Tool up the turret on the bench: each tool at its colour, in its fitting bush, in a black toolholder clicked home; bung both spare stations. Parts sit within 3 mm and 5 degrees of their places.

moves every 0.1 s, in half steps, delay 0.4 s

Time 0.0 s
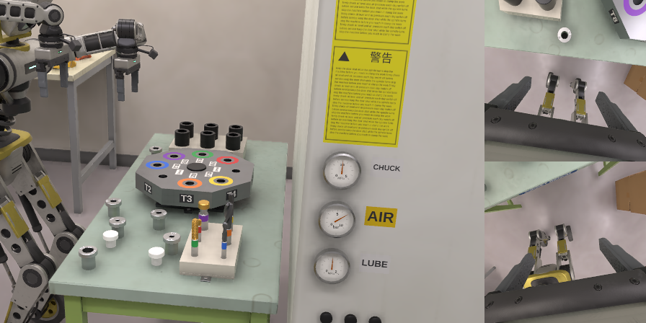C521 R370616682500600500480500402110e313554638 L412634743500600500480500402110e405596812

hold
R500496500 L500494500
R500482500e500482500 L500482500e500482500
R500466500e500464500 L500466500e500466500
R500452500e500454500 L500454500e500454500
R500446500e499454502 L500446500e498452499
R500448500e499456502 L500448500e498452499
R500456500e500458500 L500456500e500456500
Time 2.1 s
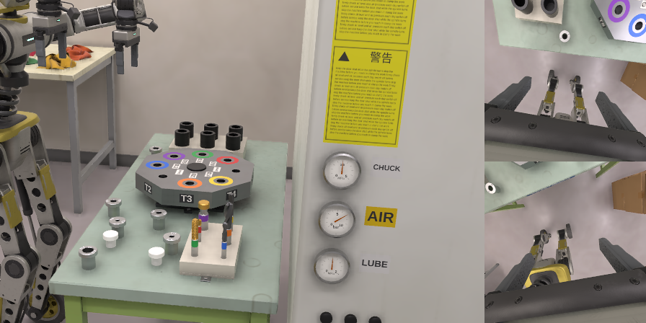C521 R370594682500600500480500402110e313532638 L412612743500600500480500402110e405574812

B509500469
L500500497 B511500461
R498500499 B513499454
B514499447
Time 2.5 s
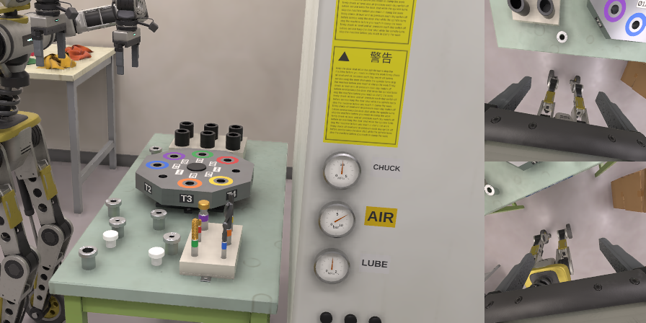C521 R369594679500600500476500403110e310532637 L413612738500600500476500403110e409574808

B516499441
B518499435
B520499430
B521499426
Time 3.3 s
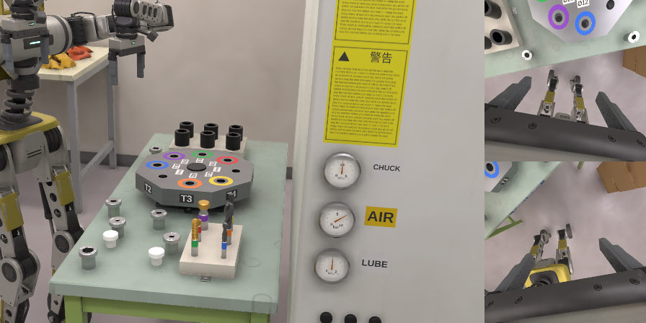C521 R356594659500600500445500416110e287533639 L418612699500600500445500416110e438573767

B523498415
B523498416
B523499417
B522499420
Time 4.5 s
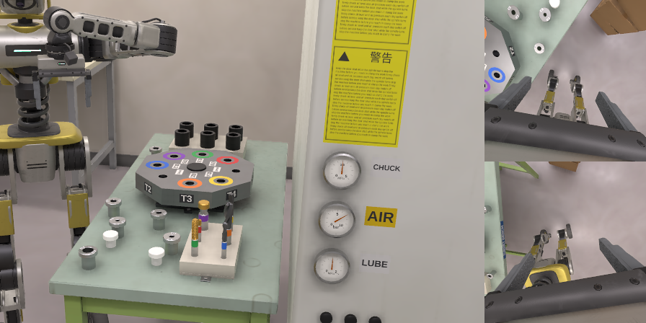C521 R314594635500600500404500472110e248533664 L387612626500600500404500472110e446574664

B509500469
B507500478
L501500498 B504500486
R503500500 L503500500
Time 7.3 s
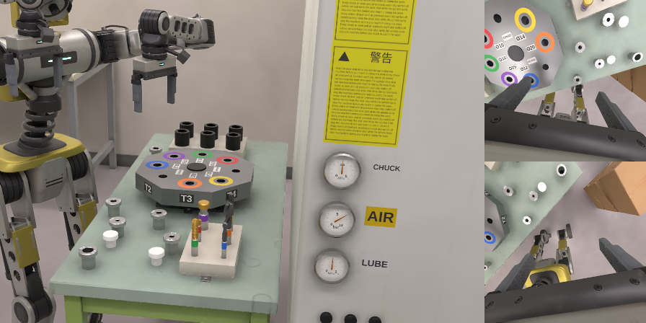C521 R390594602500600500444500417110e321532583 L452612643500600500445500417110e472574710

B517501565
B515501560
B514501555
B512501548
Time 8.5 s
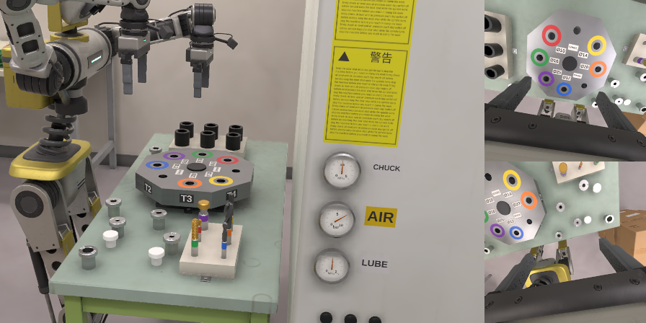C521 R439594619500600500489500401110e387532570 L476612684500600500489500401110e463574753

hold
hold
R494514485500502500460e498518480 L496510515500500500460
R486528463500508500460e488536460 L491520531500498500460
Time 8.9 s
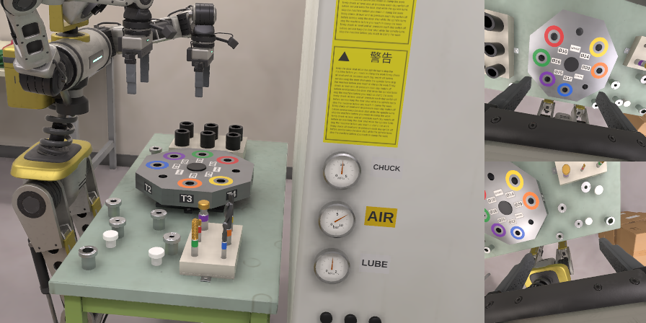C521 R440594619500600500490500401110e387532570 L476612684500600500490500401110e462574753

R478544437500516500461e469554445 L485534554500492500478
R472556419500526500500 L479546572500488500500
R468564411500532500500 L476552583500486500500
R470564412500534500500 L476550583500486500500
R475554429497530500500 L482540568500486500500
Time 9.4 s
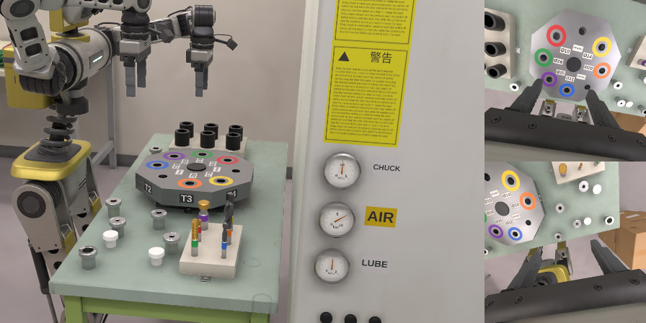C521 R438598614500600500486500401060e384539563 L474615689500600500491500400067e460576760

R481544450497524500500e476592466 L486532550502488501500
R487538459497520500500e475570480 L489526543502490501500
R487540459499518502500e461528497 L489526543500490500500
R483550454499520502500e438468520 L485534552500488500500
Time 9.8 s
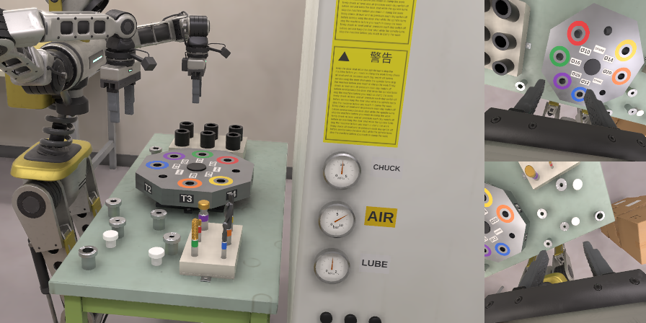C521 R432612596500600501464501407060e375562549 L469626706500600500501500400067e451583776

R479564445497524500500e436442533 L480542564500486500500
R476578440500528500500 L480548574500484500500
R476588440500528500500 L478552579500482500500
R475598447500524500500e492476514 L477556581502482501500
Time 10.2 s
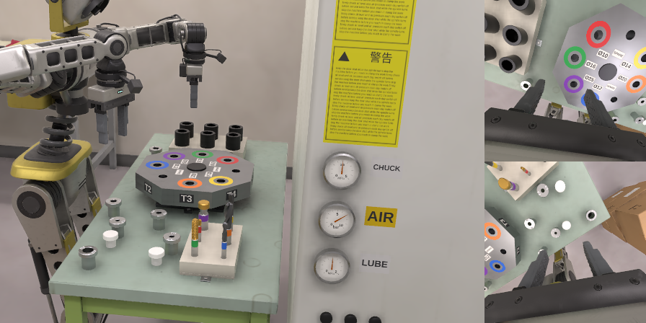C521 R429620587500600501450501413060e366568549 L467631715500600500510500400067e443586785

R477604459499520502500e510484500 L477558581502484501500
R479608468497518500500e524506489 L478558579500486500500
R481610475498516499500 L478560579500486500500
R482604481500510500500 L480556571500490500500
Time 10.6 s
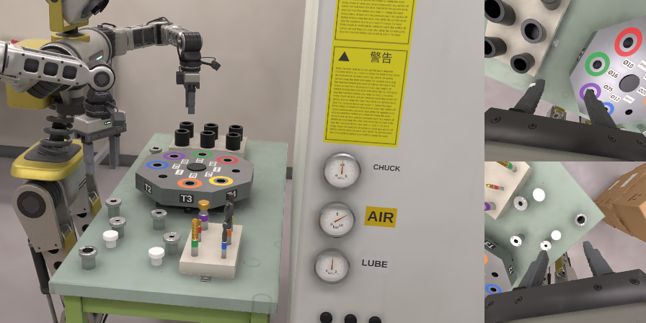C521 R424638575500600501434500424060e359560554 L462642731500600500522500402067e426590796

R485592483500504500500 L484548559500494500500
R490570490500502500500 L489534543
R493540492 L493520525
R498518496 L497510510
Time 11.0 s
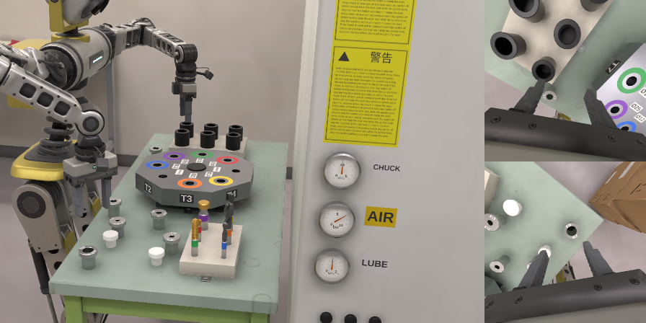C521 R419661568500600500426500433060e365564550 L458655748500600500532500405067e408590802

hold
hold
L500500500
hold
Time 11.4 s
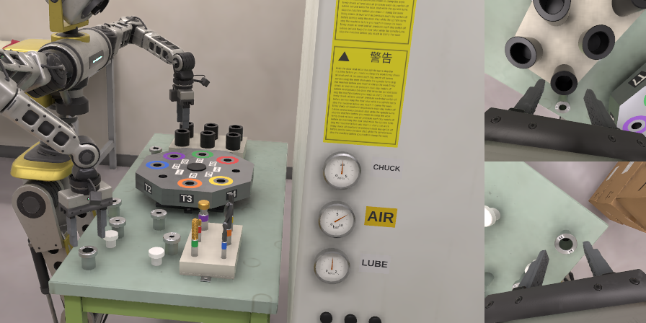C521 R417674566500600500425500434060e368570548 L455662756500600499534500406067e403590803

L500508500
L500520497
L498538496
L498554499501500498500
L500554500
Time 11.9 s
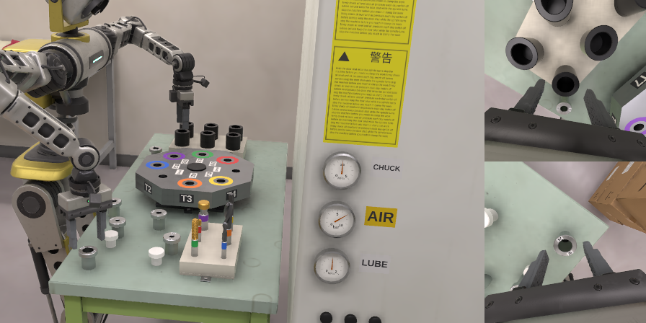C521 R418674566500600500425500434060e368570548 L455662756500600500534500406067e403590803

L500540500
L500524500
L500512500
hold
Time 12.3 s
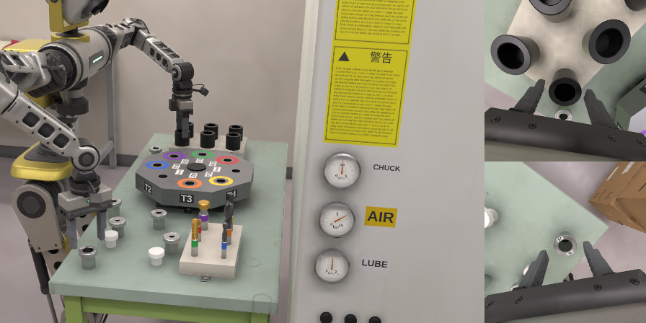C521 R418674566500600500425500434060e368570548 L455672756500600500534500406067e406591802

hold
L500500500500500500460
L500500500500500500460
L500502500500500500460
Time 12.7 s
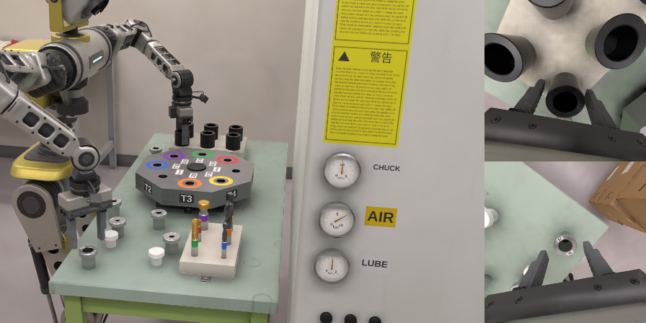C521 R418674566500600500425500434060e368570548 L455676756500600500534500406067e408592802

L500502500500500500490
L500502500500500500490
L500502500500500500490
hold
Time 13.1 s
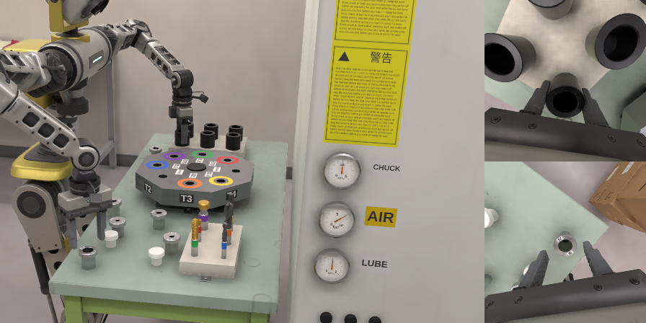C521 R418674566500600500425500434060e368570548 L455676756500600500534500406051e408592802

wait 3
L500480500
L500456500
R498500499 L501428498
L499412494
L500416467
L501432434
L500448406
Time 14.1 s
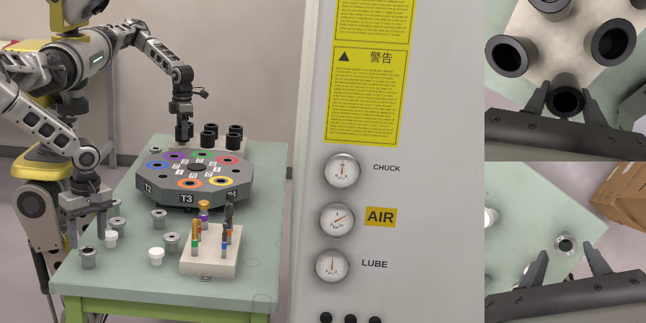C521 R418674566500600500425500434060e368570548 L455668756500600500534500406051e405591803

L497458394e601504472
L497468388
L498474386
L498482384
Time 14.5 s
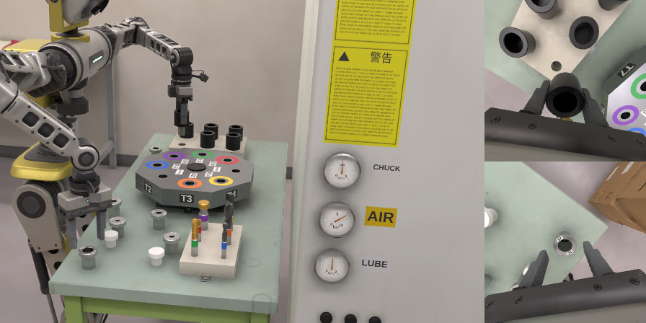C521 R417674566500600500425500434060e368570548 L455653744500600500534500406051e412591801

L498488386
L499500398e594502416
L498510415
L499510446
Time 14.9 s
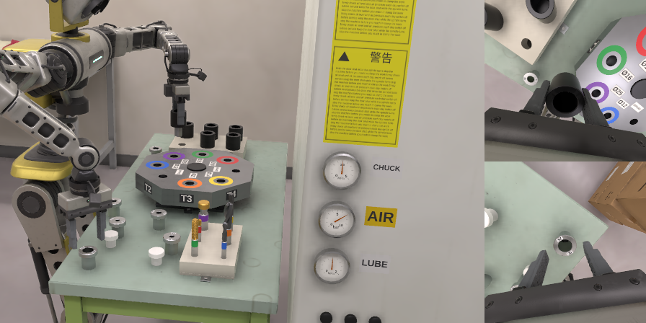C521 R417674566500600500425500434060e368570548 L454648720500600501534501406051e437592789

L498508473
L499504492
hold
hold
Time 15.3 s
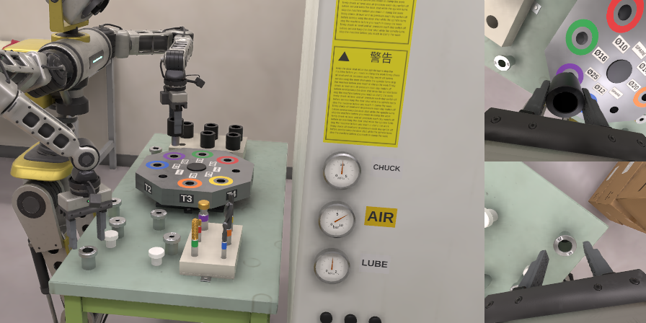C521 R417674566500600500425500434060e368570548 L454650702500600501534500406051e453593774

hold
R500506500 L500512500
R502514501 L498530499
R500522503 L498534499
R499526502 L500530500
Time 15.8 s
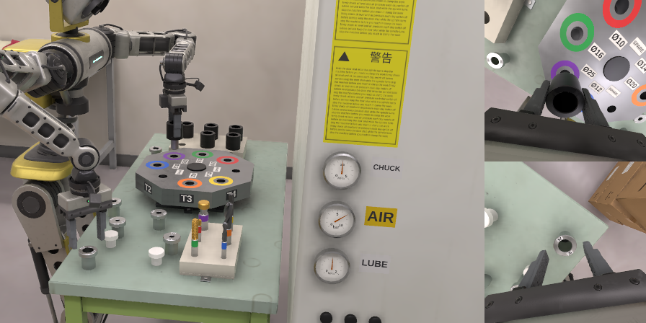C521 R417674566500600500425500434060e368570548 L454651701500600500534500406051e454594773

R500524500 L500530500
R498518499 L498536499
R500510500 L500536500
R500504500500500500460 L500534500
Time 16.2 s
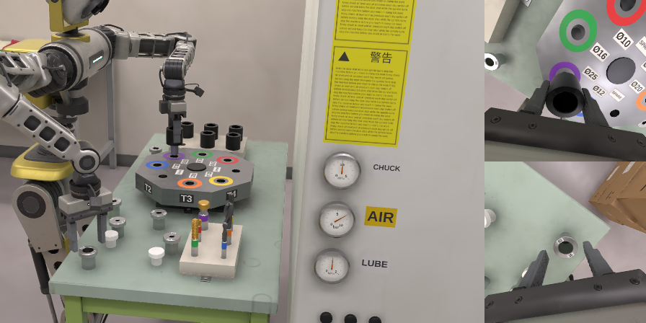C521 R418678566500600500425500434060e370573547 L454657701500600500534500406051e453598772

R500502500500500500460 L500530500
R500502500500500500460 L500528500
R500502500500500500490
R501502498500500500490
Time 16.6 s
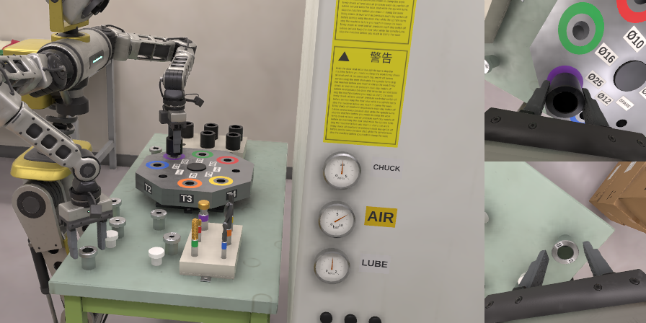C521 R418681566500600500425500434057e371575546 L454665701500600500534500406051e453602772

R501502498500500500490 L500512500
L500502500
L500494500
L500486500
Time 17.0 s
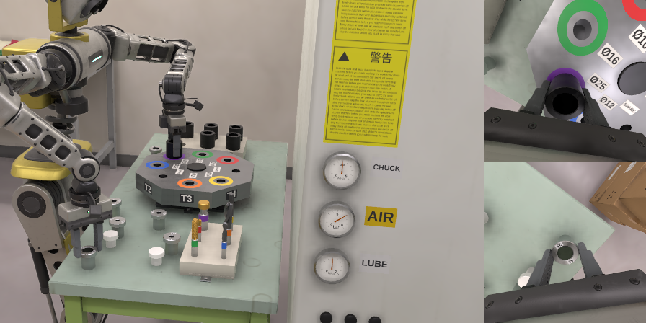C521 R417681566500600500425500434042e371575546 L454667701501600501533500406051e453603772

R500502500 L500484500
hold
hold
R502484501 L500494500500498500517
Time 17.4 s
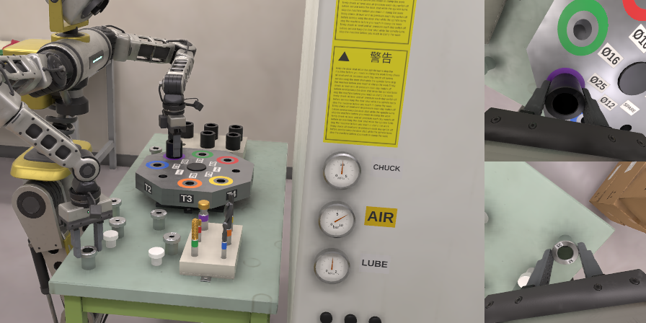C521 R417681566500600500425500434042e370575546 L454667701501600500533500406051e453603772

R505462507 L500498500
R519440528
R535432553 L500500500
R547436570 L500490500
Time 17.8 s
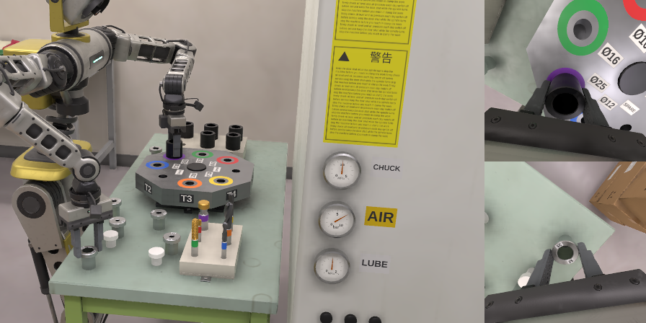C521 R418680566500600500425500434042e370574546 L454666701501600500534500406068e453602772

R551446581 L500480500
R553454585 L500464500
R553458588 L499452502
R552462589 L501450506
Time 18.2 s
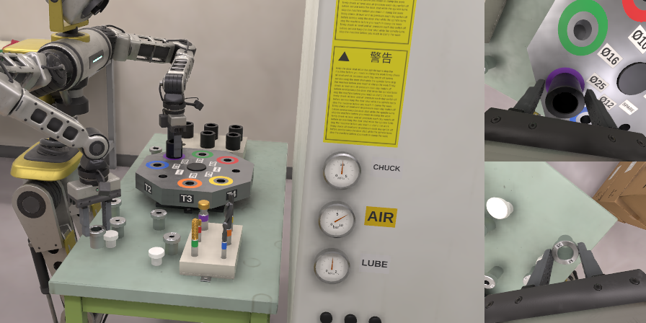C521 R424667576500600500425500434042e370574546 L454665701500600500534500406068e453602772

R551464591e606624520 L506456512
R549468592 L515468532
R547470596e627580552 L523482551
R542472599e628542558 L528494565
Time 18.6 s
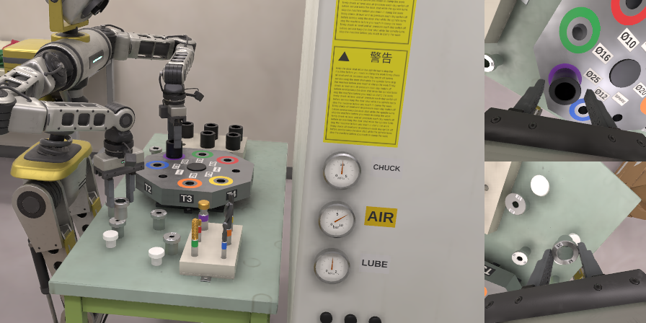C521 R435657595500600500425500434042e383597544 L454656701501600500534500406068e453598773

R538472601e623504557 L530500569
R533474603e618480563 L531504570
R531474603e609464565 L531508570
R525474604e599452571 L530510569
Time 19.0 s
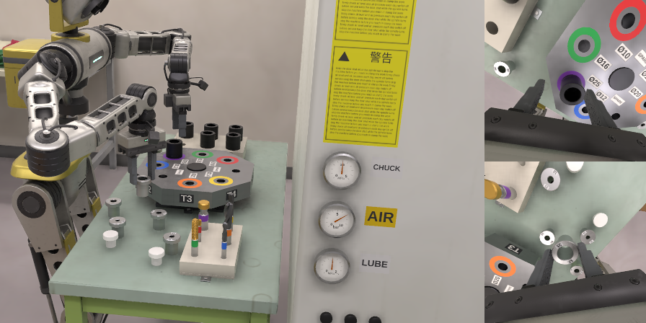C521 R445651615500600500425500434042e410614554 L458652711500600500534500406068e446594782

R521476606e590442576 L530512569
R517478608e581434584 L530514569
R513480607e567446589 L530514569500500500500
R508482606e556466597 L528516568
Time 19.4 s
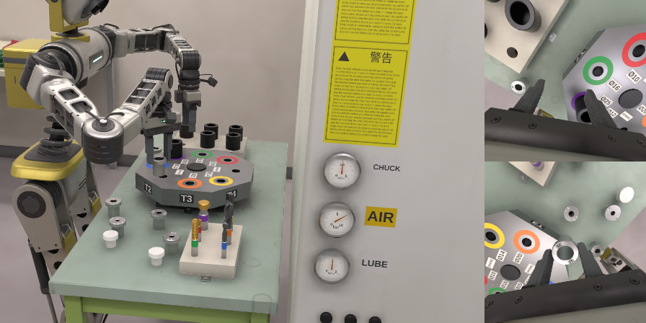C521 R452646637500600500425500434042e434608569 L465653726500600500534500406068e435593791

R506484609 L529518566
R503488609 L527520562
R500488610 L525520555
R496492609 L518518542
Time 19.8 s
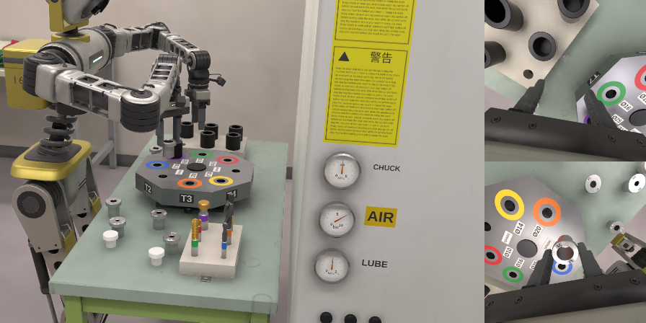C521 R455642660500600500425500434042e450597588 L471656740500600500534500406068e426593796

R495496606 L512514527
R495502593 L508508516
R496506576 L504506508
R497506549
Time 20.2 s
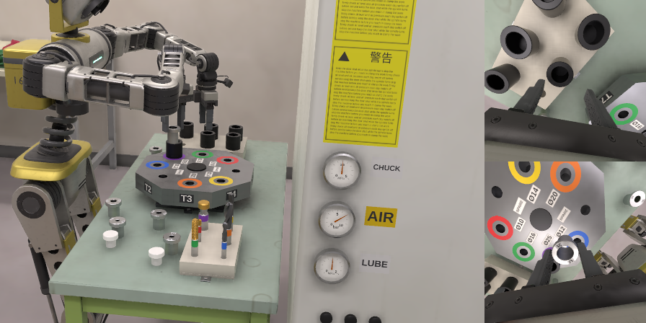C521 R455640683500600500425500434042e456595612 L477660752500600500534500406068e422593798

R500504526
R500502510
hold
hold
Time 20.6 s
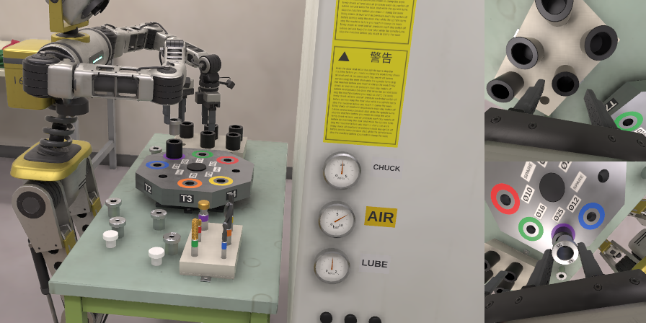C521 R454641699500600500425500434042e456594628 L478662754500600500534500406068e422593798

hold
R500516500 L498514499
R498532499 L500530497
R500538500 L498548499e512504494
R500534500 L500556500
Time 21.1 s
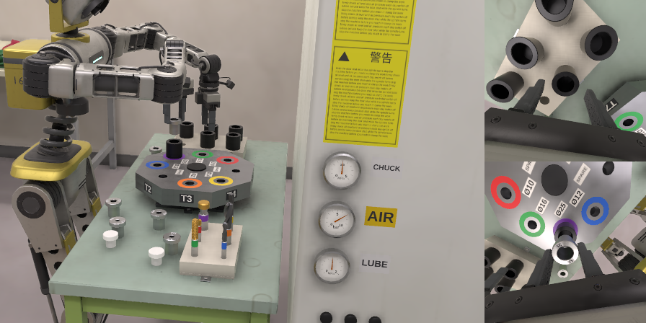C521 R454641701500600500425500434042e455594629 L477662754500600500534500406068e422593798

R500536500 L500548500
R500538500 L500534500
R500536500 L500518500
R500530500
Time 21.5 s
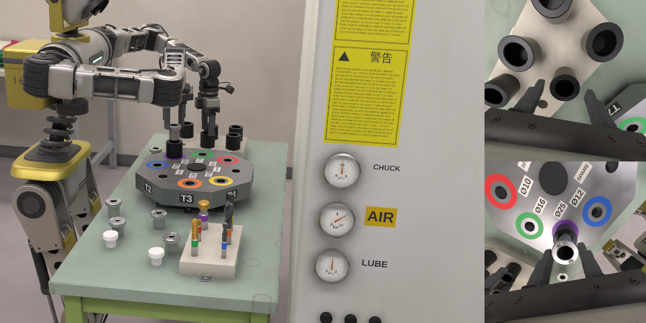C521 R454647701500600500425500434042e455598629 L477669754500600500534500406068e424595797

R498518499 L500502500
hold
L500500500500500500460
L500500500500500500460
